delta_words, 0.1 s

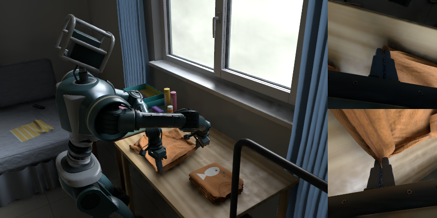R 148 896 1411, -7 86 50, -50 -46 73, 3. L -65 897 1197, 11 99 -13, -51 17 84, 3. Base. Camera 1674, -2 42 91, 100 5 0

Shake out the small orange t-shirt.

R right 10 down 10 near 16 tipnear 2 cw 1 tipright 1 close 2 L right 10 down 11 near 18 tipnear 1 tipright 1 close 2 B500500500
